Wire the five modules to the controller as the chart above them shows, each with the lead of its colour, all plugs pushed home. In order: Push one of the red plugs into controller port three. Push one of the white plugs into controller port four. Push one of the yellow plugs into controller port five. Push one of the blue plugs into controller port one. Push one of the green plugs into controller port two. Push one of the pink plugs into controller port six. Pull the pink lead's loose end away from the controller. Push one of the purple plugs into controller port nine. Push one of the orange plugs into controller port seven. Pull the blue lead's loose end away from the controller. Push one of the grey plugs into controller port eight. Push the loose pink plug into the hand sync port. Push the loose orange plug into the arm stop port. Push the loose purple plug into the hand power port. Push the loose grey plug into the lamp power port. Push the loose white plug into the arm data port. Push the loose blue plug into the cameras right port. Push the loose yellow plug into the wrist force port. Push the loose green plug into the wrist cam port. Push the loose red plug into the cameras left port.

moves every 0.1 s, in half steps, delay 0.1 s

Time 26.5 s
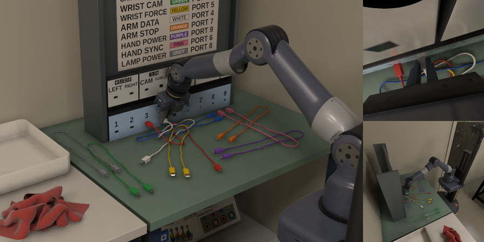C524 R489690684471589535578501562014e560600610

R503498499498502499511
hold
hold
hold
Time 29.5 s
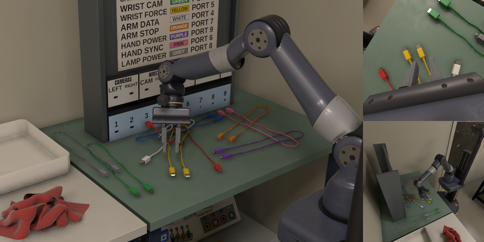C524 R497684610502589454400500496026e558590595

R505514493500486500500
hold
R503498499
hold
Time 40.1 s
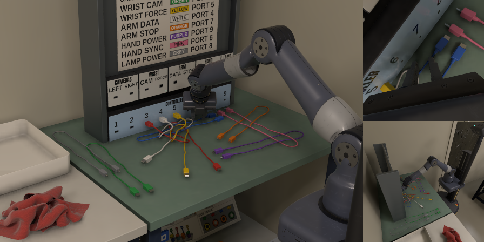C524 R520695703500585553600499501026e566601616

hold
hold
hold
hold
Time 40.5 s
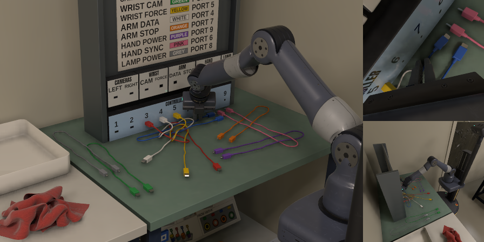C524 R519695703500585553600500501004e565602616

hold
hold
hold
R505484498
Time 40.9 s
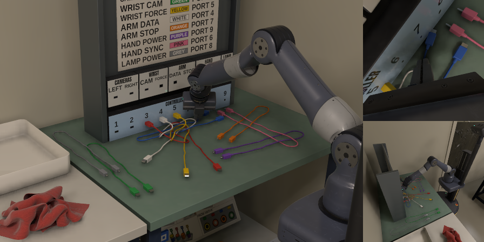C524 R519695703500585553600500501002e565602616

R507468492
R505464479
R508476465
R513486445
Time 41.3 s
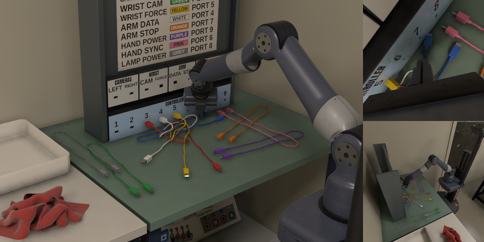C524 R521690700500585553600499501002e567598614

R515492433
R517496426
R517504432
R512522453
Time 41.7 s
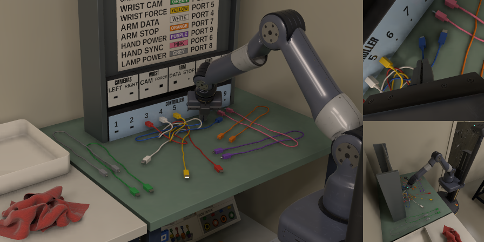C524 R524689686500584554600500501002e569588606

R506538477
R503530492
R501510498499500502500
hold
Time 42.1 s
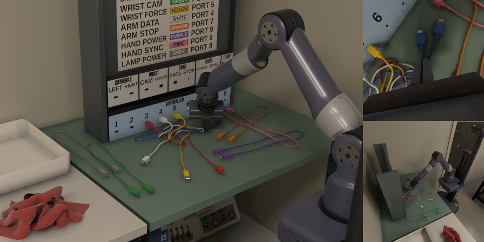C524 R525694681500585553600500501002e568588604

hold
R503502499500500500515
R503502499500500500510
hold
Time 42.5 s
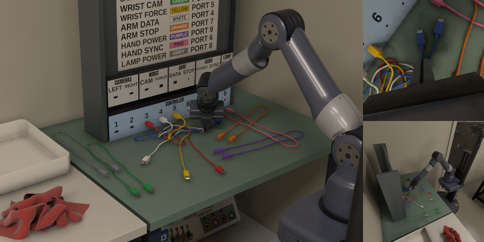C524 R525694681500584553600500501008e568588604

hold
R500500500
hold
hold
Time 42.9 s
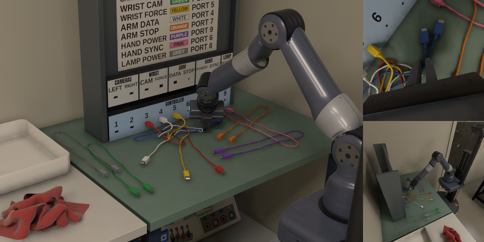C524 R525694681500585553600500501012e568588604

R501470484498502499500
R503440478496506501516
R509436516491526501500
R515458560487544502500
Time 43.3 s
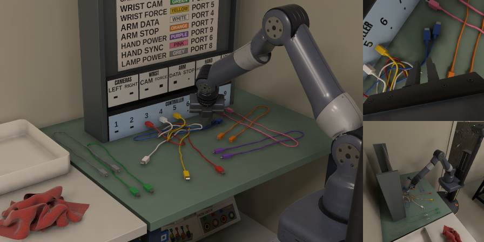C524 R525686678502586552600500496021e570584601

R516494558487540502500
R512520532491526501500
R507518511496512501500
hold
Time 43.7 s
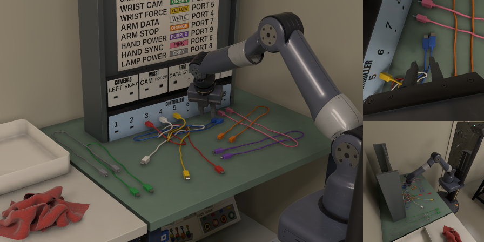C524 R527686689513590542596500471028e568591608

hold
hold
R514486522497524503500
R527476539494546504500
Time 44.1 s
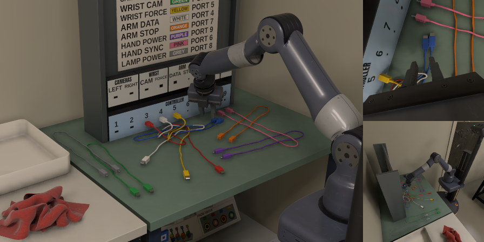C524 R528686689514590541595500469028e568591609

R524492534495542502500
R514510515497524501500
R507512505498510499500
R504502501500502500500
